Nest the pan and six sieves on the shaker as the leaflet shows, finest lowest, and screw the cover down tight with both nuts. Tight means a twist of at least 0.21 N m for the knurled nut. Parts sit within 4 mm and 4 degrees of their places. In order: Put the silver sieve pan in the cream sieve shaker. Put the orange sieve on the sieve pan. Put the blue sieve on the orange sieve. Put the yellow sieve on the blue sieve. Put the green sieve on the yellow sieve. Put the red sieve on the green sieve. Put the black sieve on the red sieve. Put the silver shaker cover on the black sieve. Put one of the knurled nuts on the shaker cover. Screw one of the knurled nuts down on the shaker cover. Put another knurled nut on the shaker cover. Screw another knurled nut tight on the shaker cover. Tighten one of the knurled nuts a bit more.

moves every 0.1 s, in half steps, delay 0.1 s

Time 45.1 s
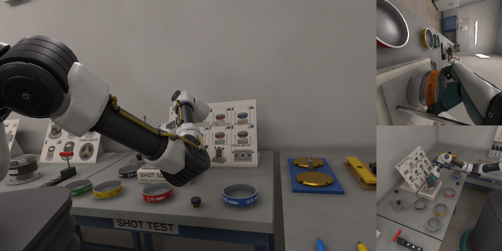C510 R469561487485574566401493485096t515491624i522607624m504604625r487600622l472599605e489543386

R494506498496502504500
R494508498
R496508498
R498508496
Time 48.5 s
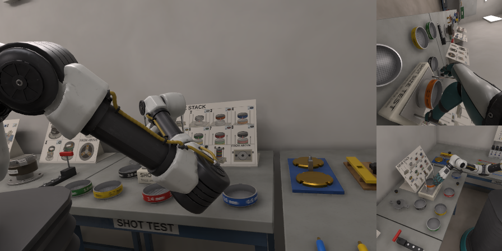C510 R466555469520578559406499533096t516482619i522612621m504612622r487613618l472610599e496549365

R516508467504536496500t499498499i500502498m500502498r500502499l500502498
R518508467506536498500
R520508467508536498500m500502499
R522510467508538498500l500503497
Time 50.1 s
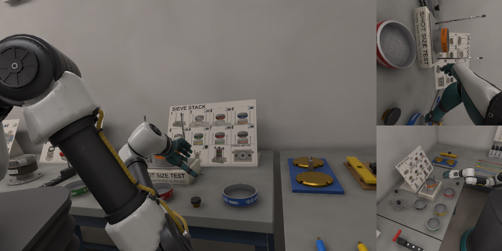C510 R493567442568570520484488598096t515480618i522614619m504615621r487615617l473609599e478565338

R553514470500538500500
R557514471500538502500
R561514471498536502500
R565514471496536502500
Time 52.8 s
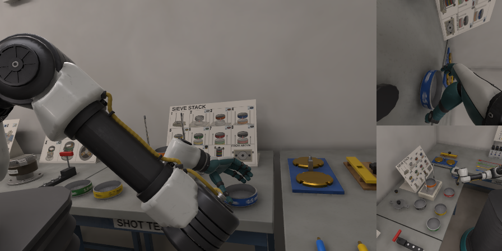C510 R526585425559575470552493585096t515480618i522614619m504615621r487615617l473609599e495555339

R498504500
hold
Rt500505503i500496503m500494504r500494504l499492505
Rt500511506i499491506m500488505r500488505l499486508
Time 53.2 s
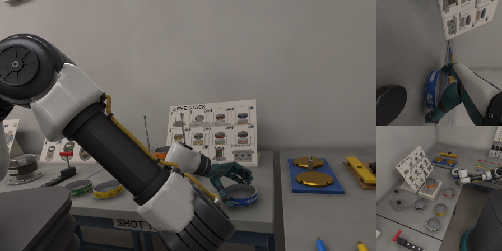C510 R526587425559575470552493585096t515480618i522614619m504615621r487615617l473609599e493556339

Rt500511505i499490505m500487503r500487504
Rt500511503i500488503m500488501r500488501
Rt501508503i500496502m500498501r500497500l500506497
Rt501525505i500490503m500495501
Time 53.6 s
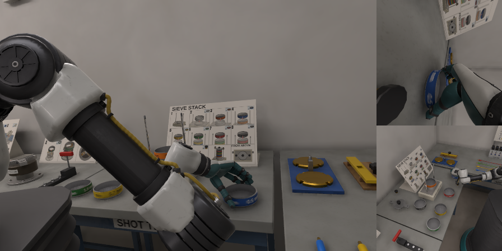C510 R526587425559575470552493585096t515486622i521606623m504604625r487600622l473593608e493556339

Rt501541504i499482504m500490501
Rt501547502i499473505m501487500
Ri499472506m501488501
Rm501486501
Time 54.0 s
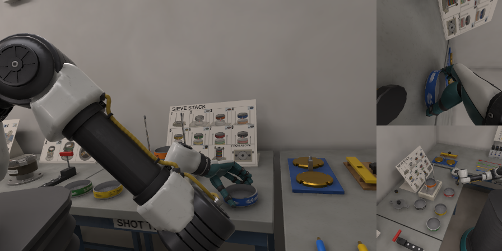C510 R526587425560575471552493585096t515491624i521609623m503604625r487601622l473597606e493556338

Rt500540501i499474505m501483501
hold
hold
R494480504500496500500
R490462508500490500500
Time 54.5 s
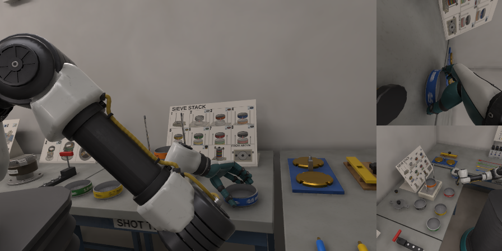C510 R526587425560575470552493585096t515493624i521607623m504605625r487601622l473597606e493556338

R477452515500480500500
R467454520500470500500
R457456528500464500500
R450458532500462500500
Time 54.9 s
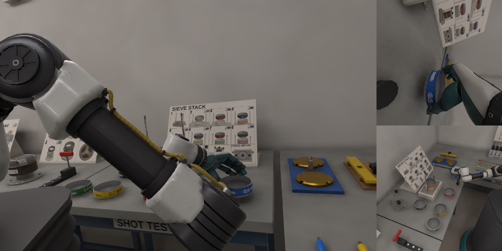C510 R523579428563575479540493592096t515493624i522607623m504605625r487601622l473597606e499551337

R446460536500462500500
R446462536500462500500
R446464537500462500500
R446464537500462500500
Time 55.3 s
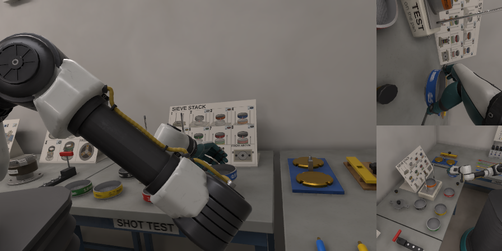C510 R513571435567575497513493599096t515493624i522607623m504605625r487601622l473598606e500549338

R444466537500462502500
R444466535500462502500
R446468536500462500500
R446470536500462500500t501539501i498474505
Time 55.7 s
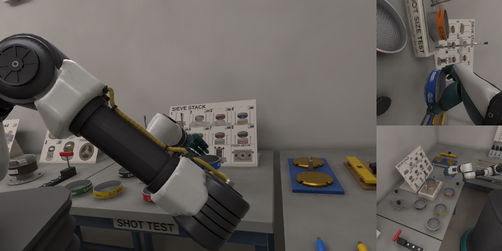C510 R502565443565575515486493599096t515493624i522607623m504605625r487601622l473598606e500550341

R446470536502460500500
R448470536502460500500
R450470534500462500500
R450472534500462502500
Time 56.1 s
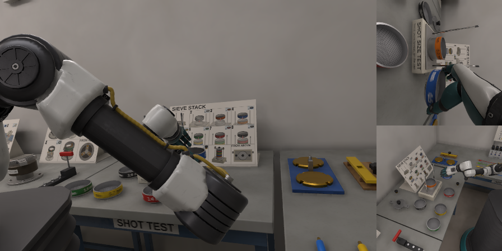C510 R491559451558574533458493591096t515493624i521607623m504605625r487601622l473598606e500550345

R452474532500462502500
R454476532500462500500
R457476530500462500500
R457478530500460502500
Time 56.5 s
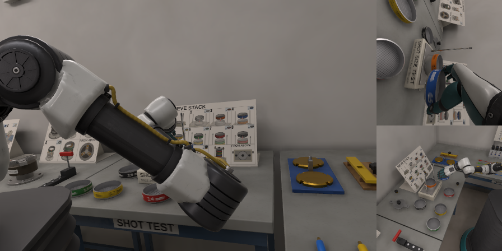C510 R481554459547575547435493576096t515493624i521607623m504605625r487601622l473598605e501548350

R461480528500462502500
R463482528500462500500
R467486528500462500500
R469488529500460502500
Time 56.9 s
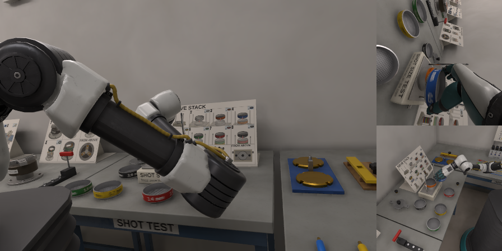C510 R473550465532575558417493555096t515493624i521607623m504605625r487601622l473599605e502546357

R473492529500462502500
R477494529500462500500
R481498529500462500500
R487500531502462500500
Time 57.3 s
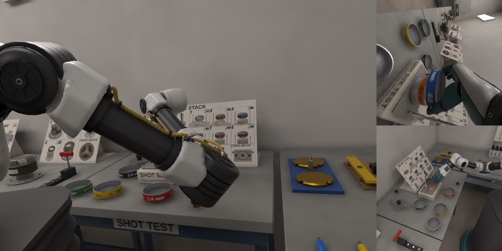C510 R467549472515575564405493530096t515493624i521607623m504605625r487601622l473599605e501545365

R494504536500462502500
R504508540500462500500
R514512543500466500500t500538502i498473505m500482501
R522514541500472500500
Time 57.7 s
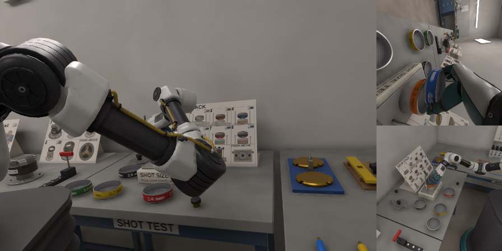C510 R465551480496575566400493503096t515493624i521607623m504605625r487601622l473599605e496544376

R522512535500480500500
R517508525502486500500
R507502512
R502498502
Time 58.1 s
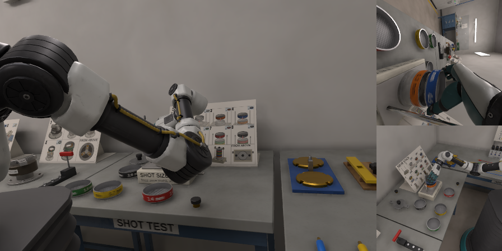C510 R469555488485575565401492486096t514492624i521606623m504605625r487601622l473599605e490542387

hold
hold
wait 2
R498496496
R498494494
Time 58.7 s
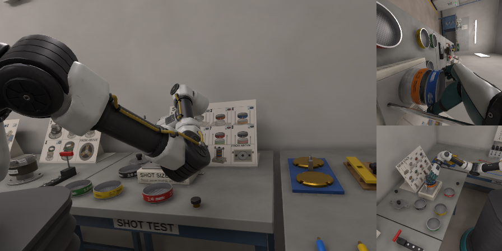C510 R470555488485575565401493486096t514492624i521606623m504605626r487601622l473599605e490541388

hold
hold
hold
R494502498500500502500
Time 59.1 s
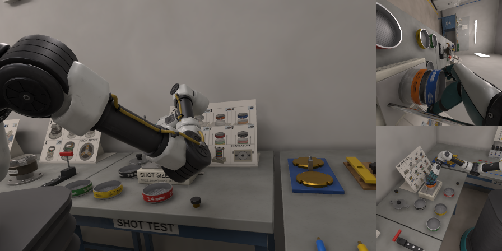C510 R470555488485574565401493486096t514492624i521606623m504605626r487601622l473599605e490541388

R492508498
R492512496500500502500
R496510496
R498508498
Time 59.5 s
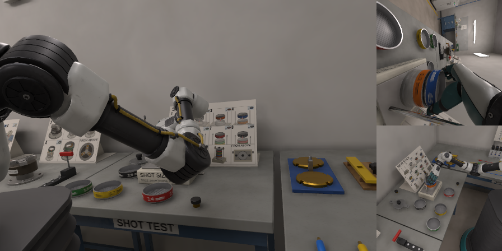C510 R469557488484574565401491486096t514492624i521606623m504605626r487601622l473599605e490542387

R498506498
R498502498
R500498498t500529503i499481504m501487501
Rt501509502i500494502m500496501l500501500
Rt501499500i500501499m500501500r500501500
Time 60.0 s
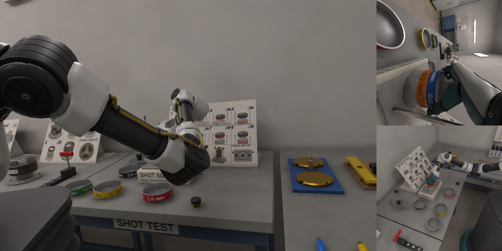C510 R469559488484574565401491486096t513491624i521606623m504605626r487601622l473599605e489543387

Rt501497500i500503499m500503499r500504500l500502499
Rt501497499i500504497m500505497r500506500l500504498
Rt502491495i500508494m500508495r500510497l500508495
Rt502492495i499509494
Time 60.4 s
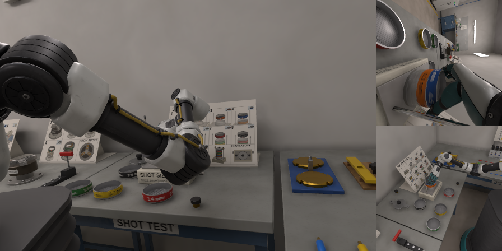C510 R469559488484574565401491486096t513485622i521611621m504609623r487606622l473602603e489543387

Rt502494496i500503499m500502499r500505497
Rt501495497i500496503l499504497
Rt500500499i500494504
Rt502503501
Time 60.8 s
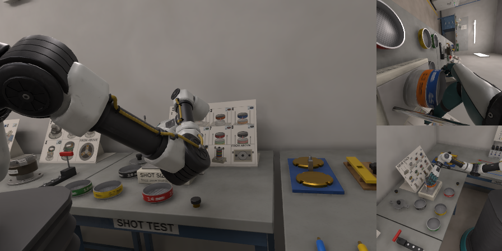C510 R469559488484574565401491486096t516477617i521614619m503613621r487612618l473606601e489543387

Rt502505503
Rt501503502l499504497
Rt498502501
Rt498501500
R498494496
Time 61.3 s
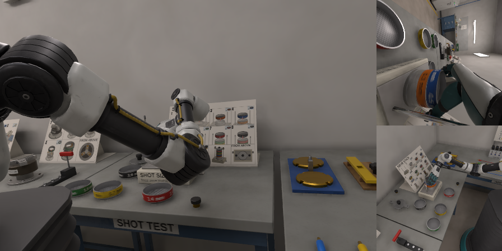C510 R469559488484574565401491486096t516482620i521612621m503613621r487613618l473607601e489543387

R492478490
R487462479
R479454469500496494500
R472460463501494488500l499504497
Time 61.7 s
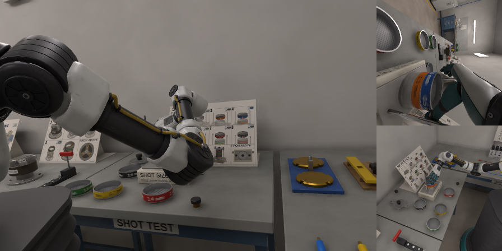C510 R468554485484574565401492486096t515482620i521612621m503613622r487613618l473607600e491542385

R454468456503492486500
R434476449503490484500t500498499i500502499m501501499r500502499l499505496
R418488446503488486500l500504497
R410502450500486492500
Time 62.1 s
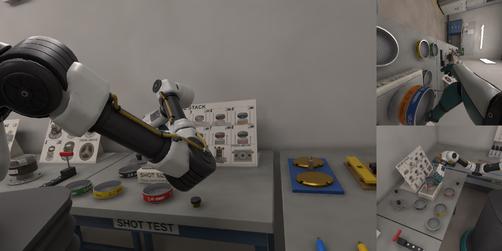C510 R457549476488575565402503479096t515481619i521613620m504613621r487614618l472609599e492544382

R410520456500486498500m500501500l499503497
R412534462498486502500
R415546468498488506500
R419554474498488508500
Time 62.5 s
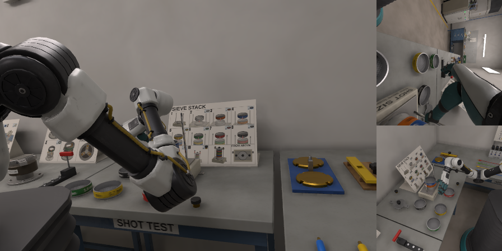C510 R439554467483575564405504470096t515480619i521614620m504615621r487615617l472609599e480555380

R421564478496488508500
R425564482496488508500
R431564487496490508500
R440558491498492508500
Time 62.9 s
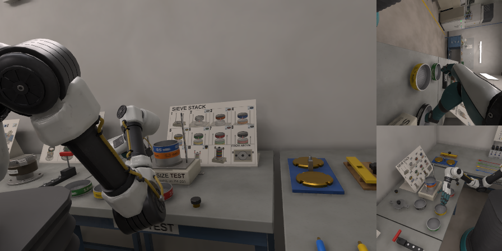C510 R422568463473575560407497462096t515480619i521614620m504615621r487615617l472609599e463564376

R454550496498494506500
R468538498498496504500
R482520499
R492506498500498500500
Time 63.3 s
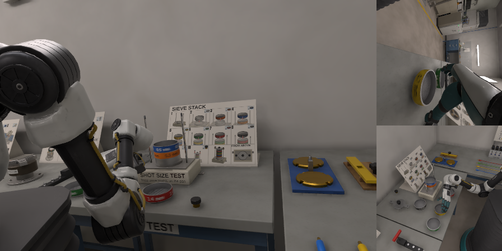C510 R414578462468575557409493459096t515480619i521614620m504615621r487615617l472609599e451568374

R498498498
hold
hold
hold
R498504500500492502500
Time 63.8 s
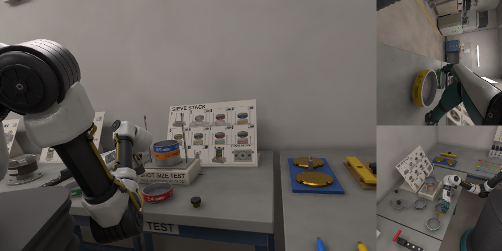C510 R413578462468575557409493458096t515480619i521614620m504615621r487615617l472609599e450568374

R498514502500484502500
R498522502500486500500
R496526500
R496526498
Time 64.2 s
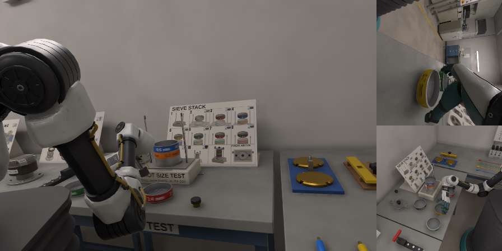C510 R413582463463575554413492451096t515480619i521614620m504615621r487615617l472609599e451567376

R498524496
R500514498
hold
R498496498
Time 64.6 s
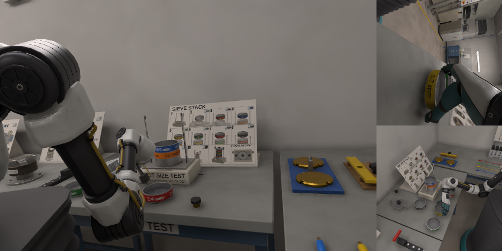C510 R413587463463575554413492451096t515480619i521614620m504615621r487615617l472609599e451567374

Rt500505503i500494504m500494504r500494503l500492505
Rt500511506i500488506m500488505r500488504l500486508
Rt500511505i500485505m500487504r500488504l500489506
Rt500504501i500498501m500488501r500491502l500495502
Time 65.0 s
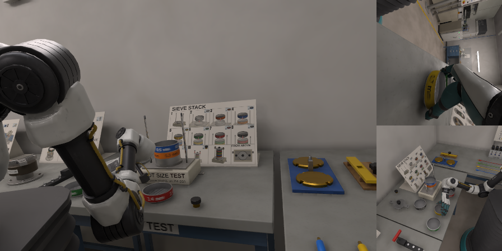C510 R413587463463575554413492451096t515484622i521608623m504606625r487606621l473597606e451568374

Rt500504501i500498501m500501500r500496501l499505498
Rt500520505i500492503m500497501
Rt500536505i499480505m500493501
Rt501548503i499473506m500487501
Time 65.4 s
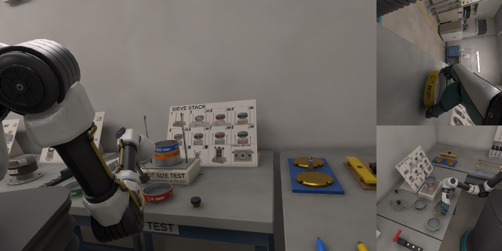C510 R413587463463575554413492451096t515488623i521608623m504603626r487600622l472599605e451567374

Rt502545502i499473505
Rt502543502m500486500
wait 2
R502474500
R508450500500502500500
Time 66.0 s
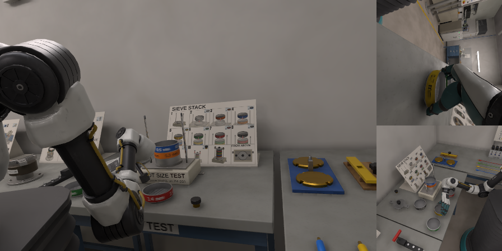C510 R413587463463575554413493451096t515491624i521606624m504604625r487600622l472600605e451567374

R524430503502506500500
R540424504502508500500
R554420507500508500500t501541502i499473505m501484501
R562418509500508500500
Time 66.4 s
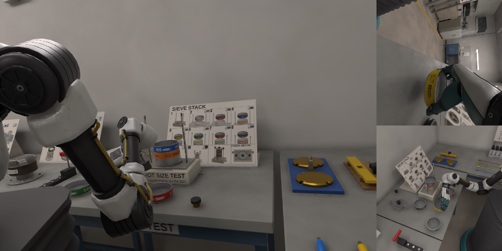C510 R418575463465575556411493454096t515491624i521606624m504604625r487600622l472600605e458565377

R568418509500510500500
R570420509500510500500
R572424511500510500500
R575428516500510500500
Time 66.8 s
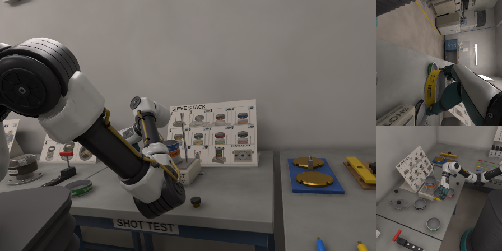C510 R433558466469575558409493460096t515491624i522606624m504604626r487600622l472600605e476557380

R579436522502512500500
R583448528502512500500
R586466536500514500500
R584484546500516500500
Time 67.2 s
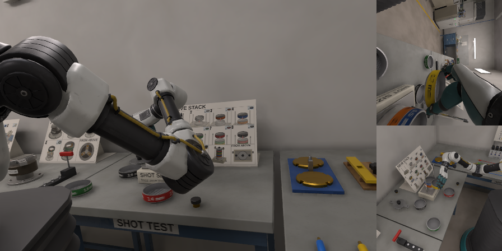C510 R450546471474575560406493468096t515491624i522606624m504604626r487600622l472600605e492544382

R572502553500516500500
R555514557500514500500
R536518550500512500500
R522514537502510498500
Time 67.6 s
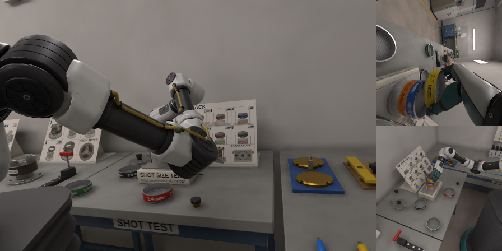C510 R466546482480575562403492478096t515491624i522606624m504604626r487600622l472600605e493539387

R511506519502506498500t502540502i498473505m500483501
hold
R498496498
hold
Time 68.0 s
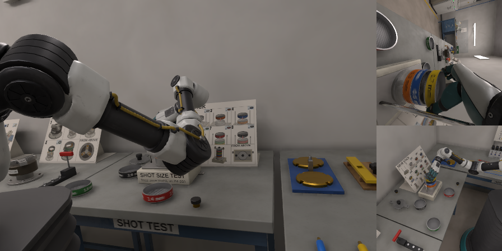C510 R469548487483575564402492482096t516491624i521606624m504604626r487600622l472600605e491538390

R496498498
R494502498
R492508498
R494510498
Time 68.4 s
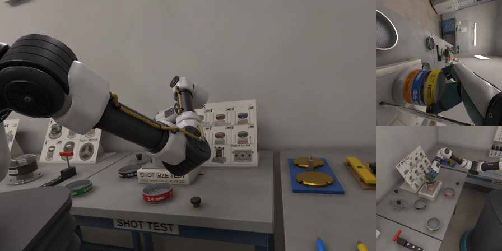C510 R469549487483575564402492483096t516491624i521606624m504604626r487600622l472600605e490539390

R496508498
R498508498t500539502i498472505
R498506498
R500502496
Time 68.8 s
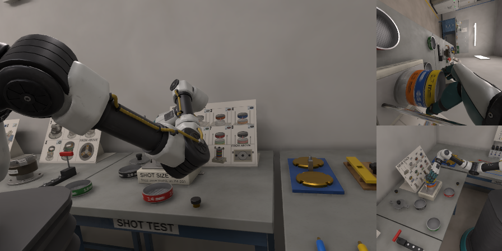C510 R469552488483575564402492483096t516491624i521606624m504604626r487600622l472600605e490540390

R500498496t500530503i499479505m501488501
Rt500510502i500493502m500496500
Rt501499500i500500499m500501500r500501500l500501500
Rt501498500i500502499m500503499r500504500l500503499
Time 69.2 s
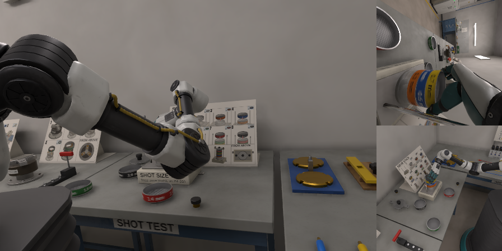C510 R469552487483575564402492482096t515490623i521607623m504604626r487600622l472600605e490540389

Rt501496499i500505497m500505498r500506500l500504498
R498496498500500502500t501491495i500509494m500509495r500511497l500510494
Rt500492495i500508495r500509496
Ri500502499m500502498l500504497
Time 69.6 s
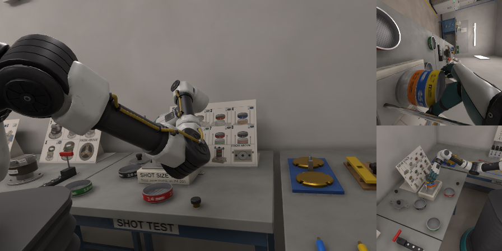C510 R469552487482575564402492482096t516482620i521614619m504612622r487609620l472607601e490540389

Rt502500500i500496503m500499501l500502498
Rt501502501l500502498
Rl500503498
Rt501501500l499502498
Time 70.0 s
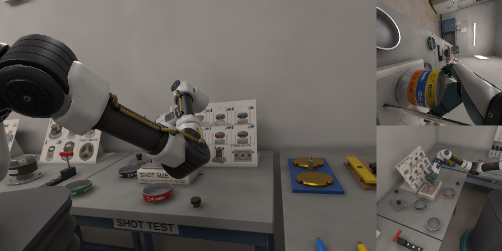C510 R469552487482575564402492482096t517481619i521612621m504613622r487613618l473607600e490540389

Rt498501500l499502498
R498494496
R493478488
R487460477500500498500
